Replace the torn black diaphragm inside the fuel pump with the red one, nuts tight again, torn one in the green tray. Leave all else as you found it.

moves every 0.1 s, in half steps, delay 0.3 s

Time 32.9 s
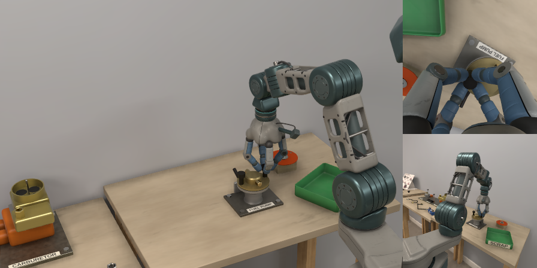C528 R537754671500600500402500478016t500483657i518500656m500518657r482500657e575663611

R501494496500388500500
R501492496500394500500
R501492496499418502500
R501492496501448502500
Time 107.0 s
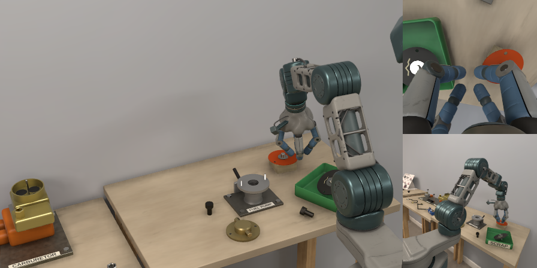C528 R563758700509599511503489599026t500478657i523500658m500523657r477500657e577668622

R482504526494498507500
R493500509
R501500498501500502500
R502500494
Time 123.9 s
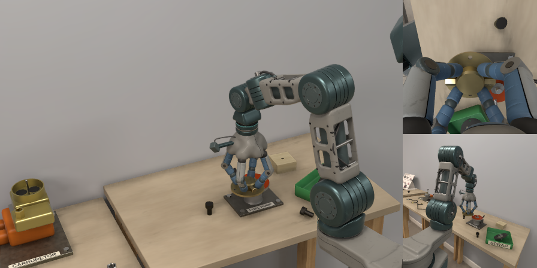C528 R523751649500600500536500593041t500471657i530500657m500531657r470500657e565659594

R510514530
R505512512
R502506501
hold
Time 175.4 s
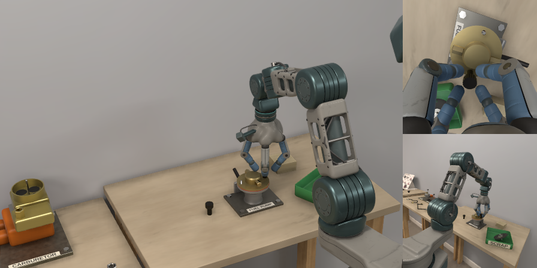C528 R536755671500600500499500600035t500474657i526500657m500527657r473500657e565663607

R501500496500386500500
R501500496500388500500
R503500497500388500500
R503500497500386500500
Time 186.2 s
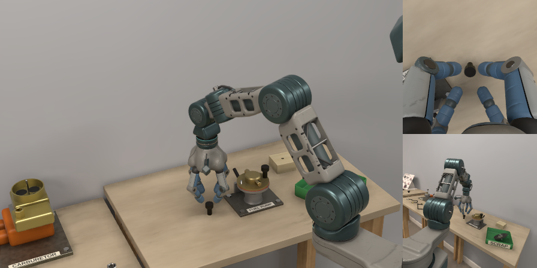C528 R495764653500600500433500574045t500468658i532500657m500532658r468500658e544669605

R500526494
R500530494
R502530494
R501524496
R503518497
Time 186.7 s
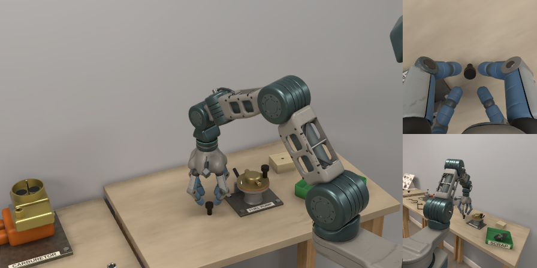C528 R495767653500600500433500574045t500468658i532500657m500532658r468500658e543670605

R502512499
hold
hold
Rt500505500i495500500m500494500r505500500
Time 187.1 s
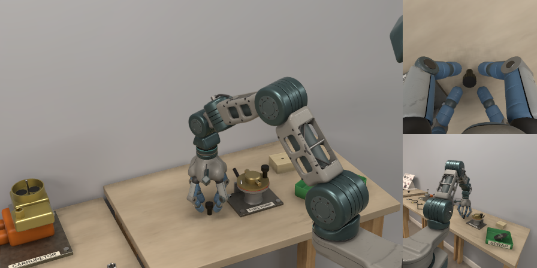C528 R495773653500600500433500574045t500468658i532500657m500532658r468500658e542672607

R501500496
Rt500505500i495500500m500494500r506500500
Rt500505500i495500500m500494500r506500500
Rt500505500i495500500m500494500r505500500
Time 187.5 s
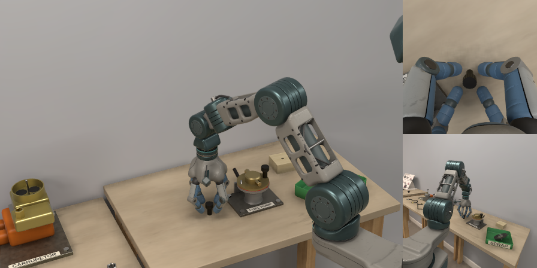C528 R495773653500600500433500574040t500471658i530500657m500529658r470500658e542672607

Rt500505500i495500500m500494500r506500500
Rt500505500i495500500m500494500r506500500
Rt500505500i495500500m500494500r506500500
Rt500506500i495500500m500499500r501500500
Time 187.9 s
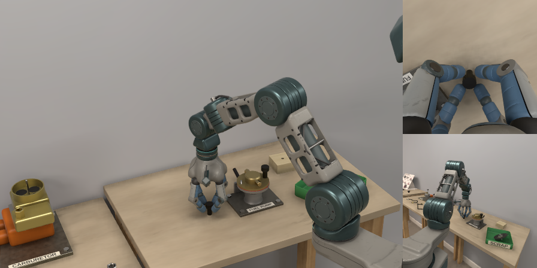C528 R495773653500600500433500574027t500477658i524500657m500522658r477500658e542672607

Rt500500499i498500500
Rt500504498i495500498m500493497r507500497
Rt500507496i491500495m500487494r513500494
Rt500506497i493500496m500489495r510500495
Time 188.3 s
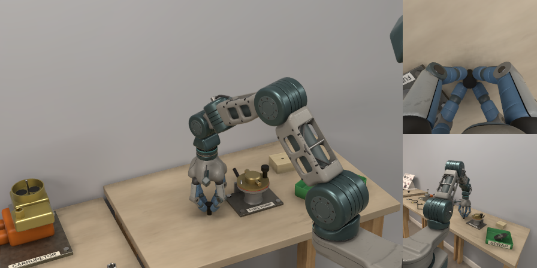C528 R495773653500600500433500574020t500481659i520500658m500520659r480500659e542672607

Rr509500496
hold
hold
hold
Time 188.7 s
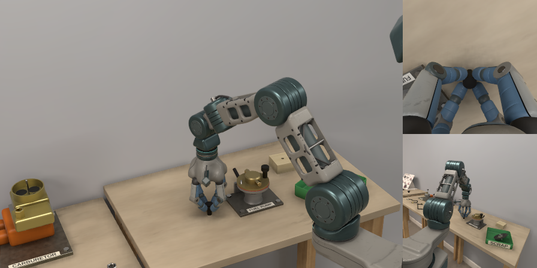C528 R495773653500600500433500574019t500481657i519500657m500519658r481500658e542672607

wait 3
R503494497
R503488497500494500500
R505476497500478500500
R508464500500460500500
R512454503500436500500
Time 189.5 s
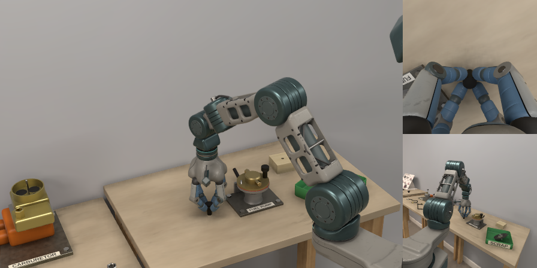C528 R495773653500600500433500574019t500481657i519500657m500519658r481500658e542672607

R512450501500416500500t500506497i492500496m500489494r511500495
R514448502500404500500t500507497i490500495m499487494
R516448502500400500500r512500494
R521452506500398500500
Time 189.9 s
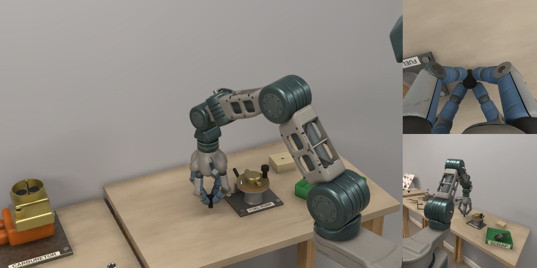C528 R496766653500600500415500552019t500481657i519500657m500519658r481500658e545670606

R525458507500398500500
R530464511500400500500m499487494
R536468512500400500500
R543476516500398500500
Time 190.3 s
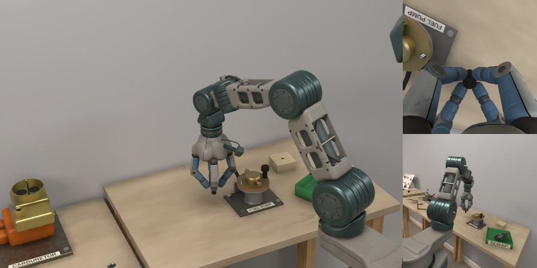C528 R499755655500600500401500484019t500481657i519500657m500518658r481500658e551667605

R549484518500398500500
R553492519500402500500
R555500520500408500500
R548508516500424500500
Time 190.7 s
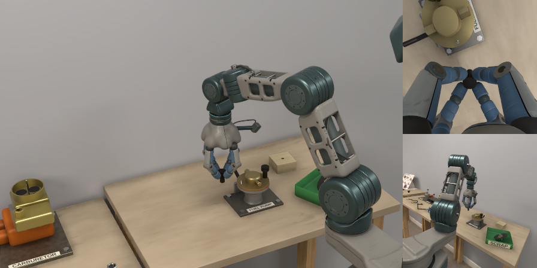C528 R506748658500600500437500422019t500481657i519500657m500518658r481500658e558665606

R536514512500444500500
R519516505500468500500
R508514500
R501508496t500506498i492501497m499489495r510501496
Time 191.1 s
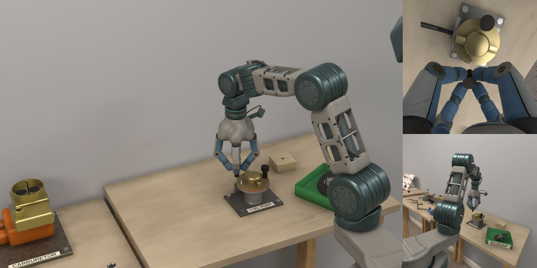C528 R517748662500600500497500400019t500481657i519500657m500518658r481500658e566664609

Rt500505498i494501497m499490495r509501496
Ri494501497m499490496r509501496
Ri493501497m499490496r509501496
Rt500505498i493501497m499490496r509501496
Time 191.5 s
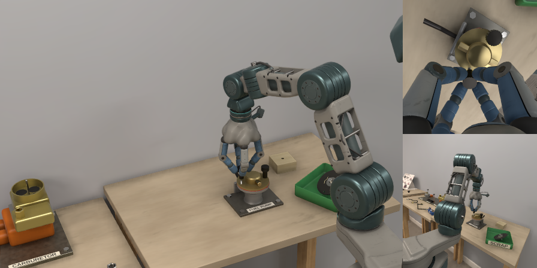C528 R519750664500600500511500401019t500481657i519500657m500518658r481500658e567664610

hold
R503502497500498500500
hold
R503504497
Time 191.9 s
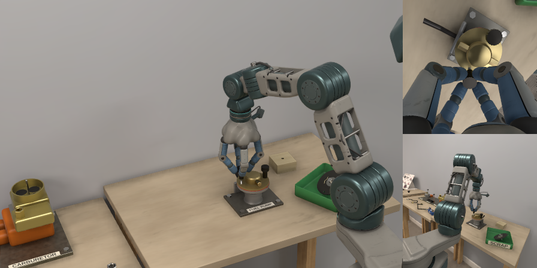C528 R519750664500600500511500401019t500481657i519500657m500519658r481500658e567664610

R501506496
R501510496
R501514496e491514518
R503516497
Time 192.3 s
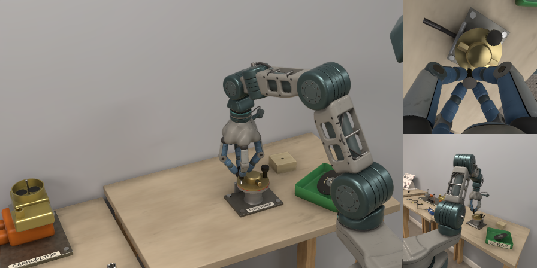C528 R519751664500600500512500401019t500481657i519500657m500519658r481500658e567664610

R504512499
R501508496
R503504497i494501497m499490495r509501496
Rt500506498i492501497m499489495r510501496
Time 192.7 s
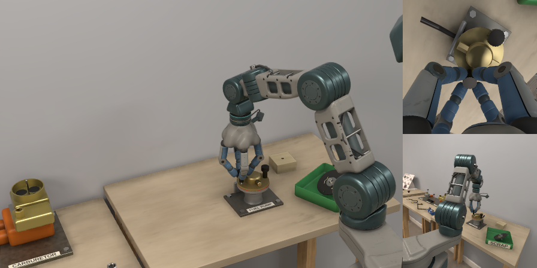C528 R519753663500600500512500401019t500481657i519500657m500519658r481500658e568665611

Ri491501496m499488494r511501495
Rt500507497i490501495m499487493r512501494
Rm499487494
R503504497500504500500t500515492i479501488m499476486r523501487
R503502497500512500500t500525485i465501476m499462473r537501474
R503502497500528500500t500531479i457501466m499454462r545501463
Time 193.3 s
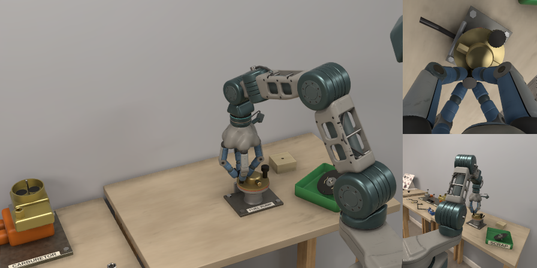C528 R519754663500600500512500401019t500481658i519500657m500518658r481500658e568665611

R503502497500548500500t500528481i460501469m499457465r542501467
R503500497500572500500t500523486i467501477m499463474r536501475
R501500496500596500500t500526484i463501473m499460469r540501471
R501500496501610498500t500528482i460501469m499456465r543501466
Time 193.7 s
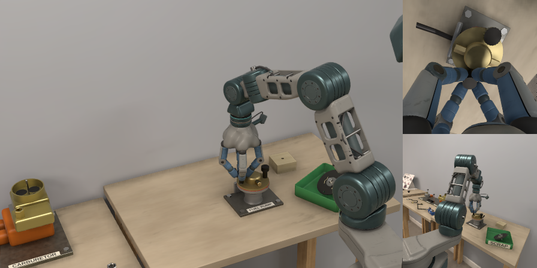C528 R519754663500600500498500400016t500482657i517500656m500517657r482500657e567665611

R501500496501614498500t500530480i458501466m499455462r545501463
R501500496500616500500i458501466m499455462
R503500497500616500500i458501466m499455462r544501464
R503498497501614498500i458501466m499455462r544501464
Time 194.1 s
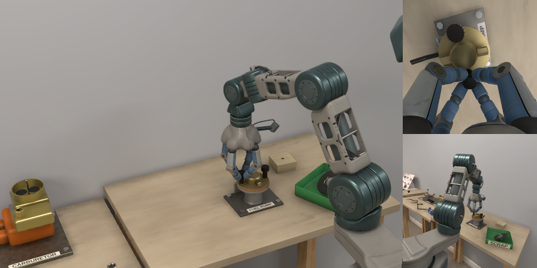C528 R519754663500600500434500425016t500482657i517500656m500517657r482500657e566665610

R501498496501614498500
R501498496501614498500
R503498497500614500500
R503498497500616500500i458501466m499455462
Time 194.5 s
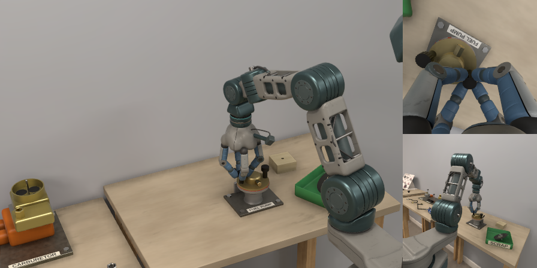C528 R519754663500600500400500498016t500482657i517500656m500517657r482500657e563664608

R501498496500616500500i458501466m499455462
R501498496500614500500i458501466m499455462r544501464
R501496496500614500500i458501466m499455462r544501464
R501496496500616500500i458501466m499455462r544501464
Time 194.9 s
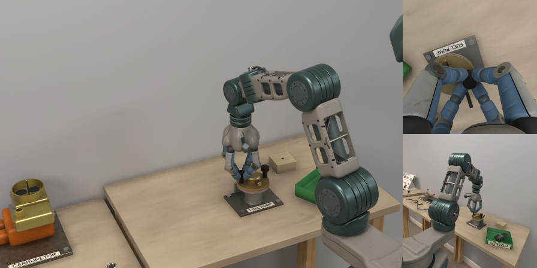C528 R519754663500600500431500573016t500482657i517500656m500517657r482500657e561664606

R503496497500616500500i458501466m499455462r544501464
R503496497500614500500i458501466m499455462r544501464
R503496497500614500500i458501466m499455462r544501464
R503496497500614500500i458501466m499455462r544501464
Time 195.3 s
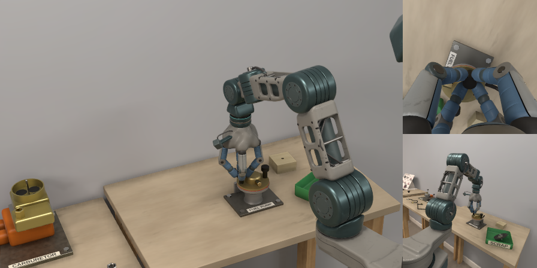C528 R519754664500600500508500600016t500482657i517500656m500517657r482500657e558664604

R503496497500616500500i458501466m498455462r544501464
R503496497500616500500i458501466m498455462r544501464
R503494497502614501500i458501466m498455461r544501463
R503494497502614501500i458501466m498455461r544501463
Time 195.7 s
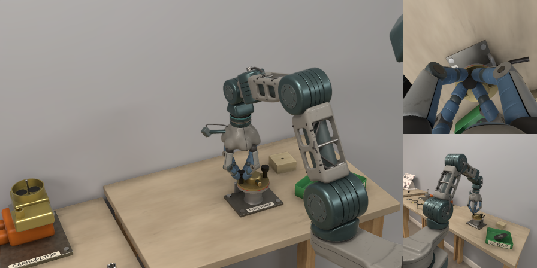C528 R519754664500600500579500562016t500482657i517500656m500517657r482500657e555664603

R503494497502616501500i458501466m498455461r544501463
R503494497500598500500i458501466m498455462r544501464
R503494497500568500500i458501466m498455462r544501464
R503494497500538500500i458501466m498455461r544501463
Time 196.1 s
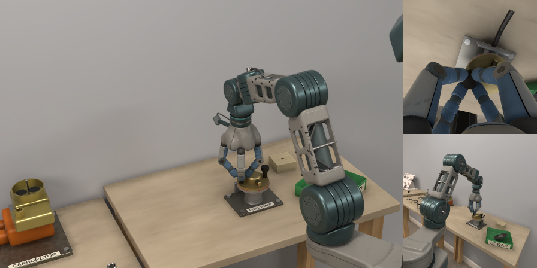C528 R519754664500600500599500484016t500482657i517500656m500517657r482500657e553665601

R503494497502516501500i458501466m498455461r544501463
Ri458501466m498455461r544501463
Ri458501466m498455461r544501463
R503494497500500500500i458501466m498455461r544501463
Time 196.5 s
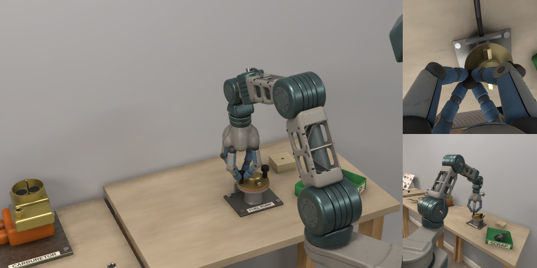C528 R519754664500600499582499443016t500482657i517500656m500517657r482500657e552665600

Ri458501466m498455461r544501463
Ri458501466m498455461r544501463
Rt500523487i466501477m498463474r536501475
R503494497502496501500t500508496i488500494m499486493r513500493
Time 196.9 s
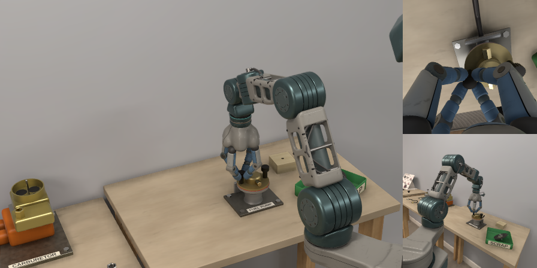C528 R519754664500600500582499442016t500482657i517500656m500517657r482500657e552665600

R503494497502490501500t500499500i501500500m500501500r499500500
R503496497500476500500t500497500i503500500m500503500r497500500
R503496497500456500500t500496499i505500499m500505499r496500499
R503498497500426500500t500493500i507500500m500508499r493500499
R501502496500402500500
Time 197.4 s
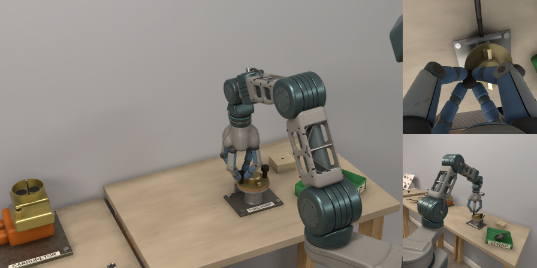C528 R519754664500600500585500447020t500480657i519500657m500519658r480500658e552665600

R501504496500390500500t500497501m500504500r496500500
R503502497500388500500
R503500497500388500500
R501502496498386499500
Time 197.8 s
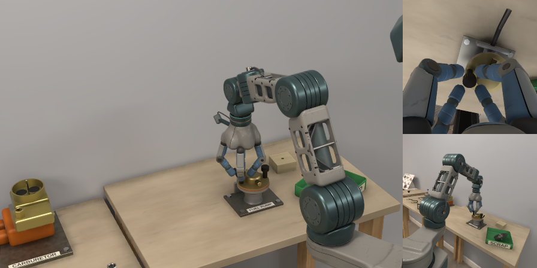C528 R519754664500600500600500501034t500474657i526500657m500527657r474500657e553664601

R501502496498386499500
R501500496499386502500
R503500497499388502500
R502500499500388500500
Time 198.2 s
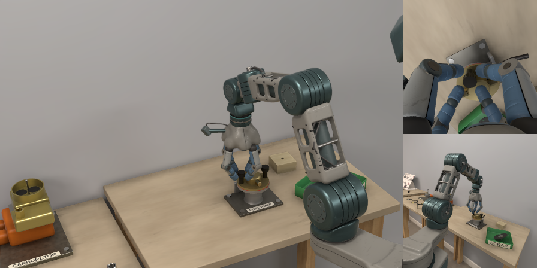C528 R519754663501600500567500574035t500474658i527500657m500527657r473500657e555664602

R501502498500386500500
R501502496500386500500
R503500497500388500500
R503500497500388500500
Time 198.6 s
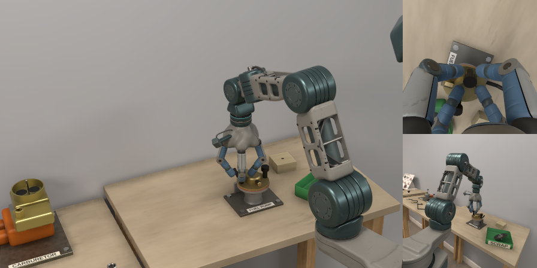C528 R519754664500600500492500600035t500474658i527500657m500527657r473500657e558664604

R501500496500386500500
R501502496500386500500
R501502496500388500500
R502502499500388500500
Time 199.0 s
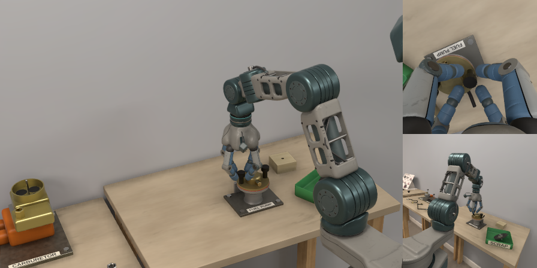C528 R519754663500600500422500562035t500474658i527500657m500527657r473500657e560663606

R502500499500386500500
R501500496500386500500
R501500496500388500500
R501502496500388500500
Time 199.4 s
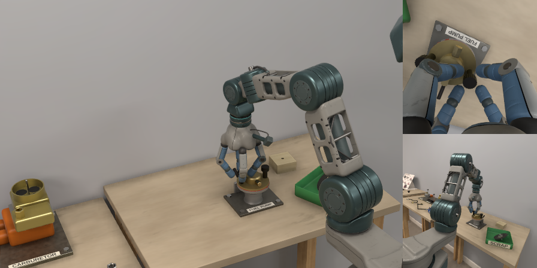C528 R519754664500600500401500485035t500474658i527500657m500527657r473500657e562664608

R503502497500386500500
R501502496499390502500t500505500i496500501m500496501r504500501
R501500498499406502500
R501500498502424501500t500505500i495500500m500495500r504500500
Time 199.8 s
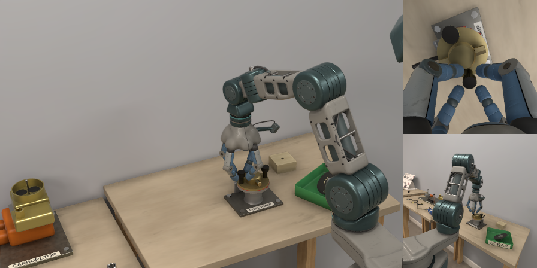C528 R519754663500600500443500418035t500474658i527500657m500527657r473500657e565664609

R501500496502450501500t500505500i494500500m500494500r506500500
R503500497500472500500t500505500i494500500m500494500r506500500
R503502497500496500500t500501500i494500500m500494500r505500500
R501502496500516500500t500502499i498500499m500498499r502500499
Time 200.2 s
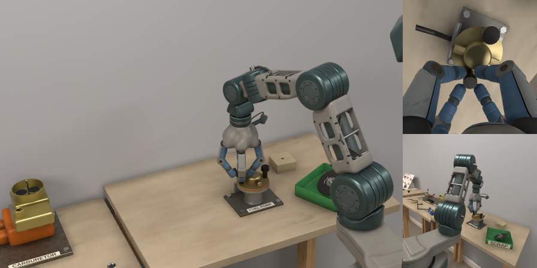C528 R519754664500600500503500400025t500479658i522500658m500523658r477500658e566665611

R501502496500542500500t500514493i481500489m500480489r519500490
R501502496500566500500t500526484i464500475m500465475r535500476
R501502496500590500500t500532478i455500463m500455463r544500464
R501500496500606500500m500456464
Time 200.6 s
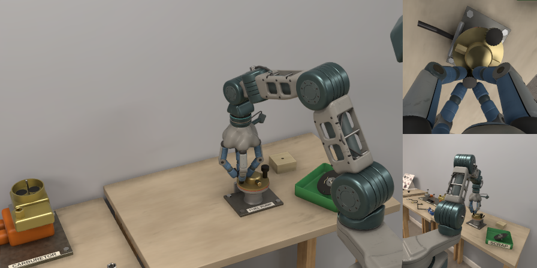C528 R519754663500600500502500400021t500480658i520500658m500520658r480500658e567665611

R501500496500612500500i457500464
R501500496500614500500
R501498496500614500500e481510509
R501498496501614498500
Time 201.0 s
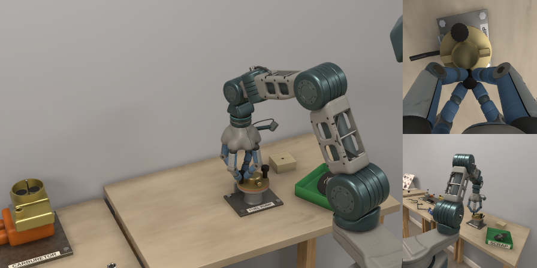C528 R519754664500600500440500420017t500483657i518500657m500518657r482500657e565664610

R501498496501614498500
R501500496500614500500
R501500496500614500500
R501498496500614500500
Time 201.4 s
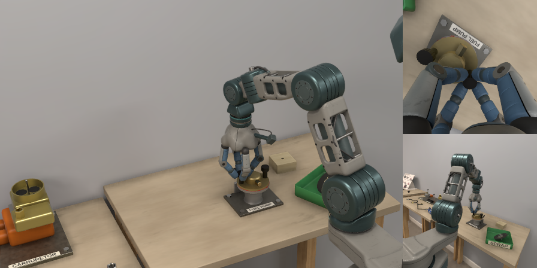C528 R519754663500600500400500490017t500483657i517500657m500518657r482500657e564664608

R501498496500614500500
R501498496500614500500
R501498496500614500500
R501500496500614500500
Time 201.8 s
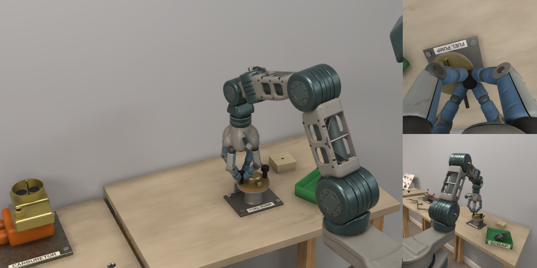C528 R519754663500600500425500567017t500483657i517500657m500518657r482500657e561664607

R501498496500614500500
R501498496500614500500
R501498496500614500500
R501498496500614500500
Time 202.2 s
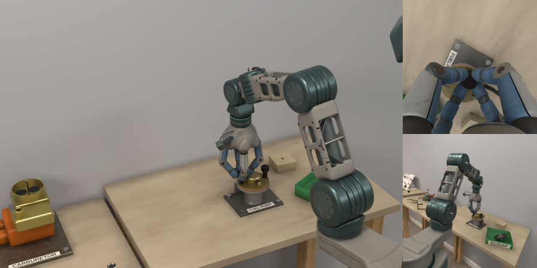C528 R519755663500600500498500600017t500483657i517500657m500518657r482500657e558664605

R501498496500614500500
R501498496500614500500
R501498496500614500500
R501498496500614500500
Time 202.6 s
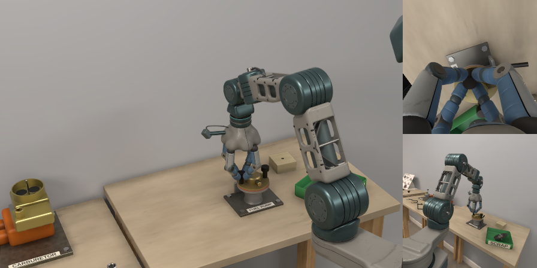C528 R519755663500600500572500569017t500483657i517500657m500518657r482500657e556664603

R501498496500614500500
R501498496500610500500
R501498496502584501500
R501498496502554501500
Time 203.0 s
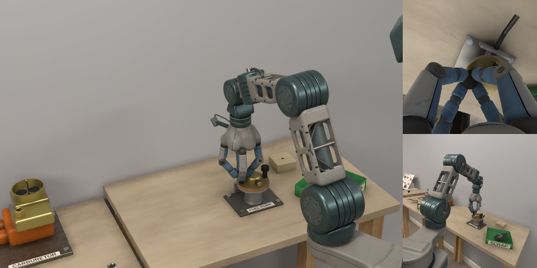C528 R519755664500600500600500493017t500483657i518500657m500518657r482500657e553665601

R501498496500526500500
hold
hold
R501498496502496501500t500523486i465500476m500465475r534500476
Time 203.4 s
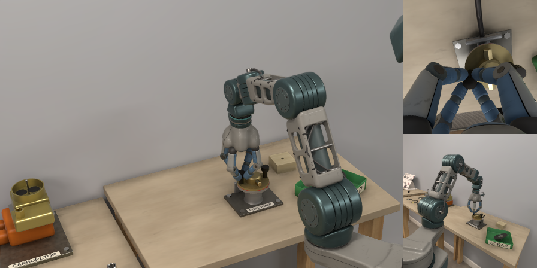C528 R519755664500600500582500443017t500483657i518500657m500518657r482500657e552665600

R501498496502490501500t500508496i487500493m500487493r513500493
R501498496500474500500t500499500i501500500m500501500r499500500
R501500496500456500500t500497500i503500500m500503500r497500500
R501500496500426500500t500495500i504500500m500505500r495500500
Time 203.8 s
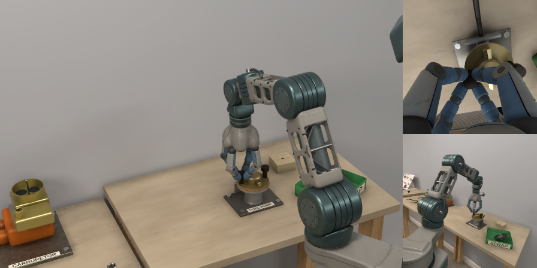C528 R519755664500600500582500443017t500482657i518500657m500518657r482500657e552665600

R503500497499402502500t500493500i507500500m500507500r493500500
R503500497499390502500i507500499
R504500499500388500500i504500500m500503500r497500500
R503500497500386500500i501500500r499500500
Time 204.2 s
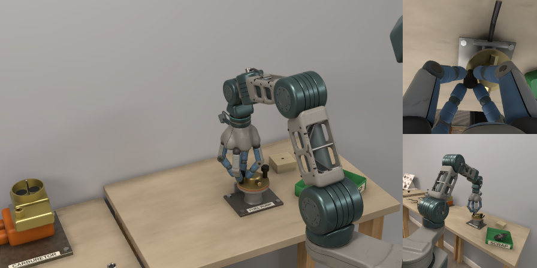C528 R518754663500600500598500481026t500478657i522500658m500522657r478500657e552665601

R501502496500386500500
R503502497500386500500
R502500499500388500500
R502500499500388500500
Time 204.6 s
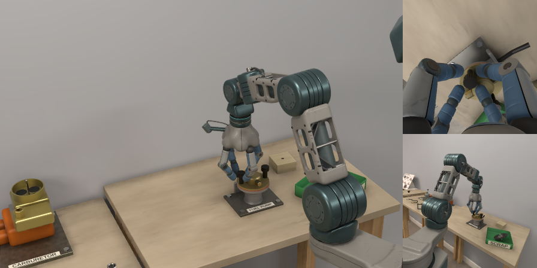C528 R519754663500600500581500559035t500473657i527500657m500527658r474500657e554664602

R503500497500386500500
R501502496500386500500
R501502496500388500500
R501500496500388500500
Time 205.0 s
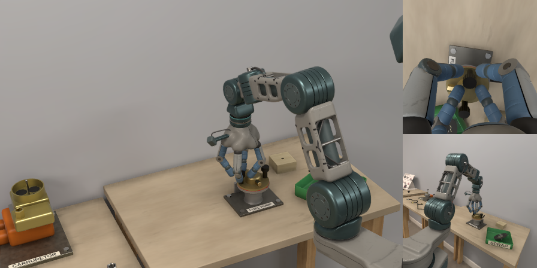C528 R519754664500600500513500599035t500473657i527500657m500526658r474500657e557664604

R503500497500386500500
R502500499500386500500
R502502499500388500500
R501500498500388500500
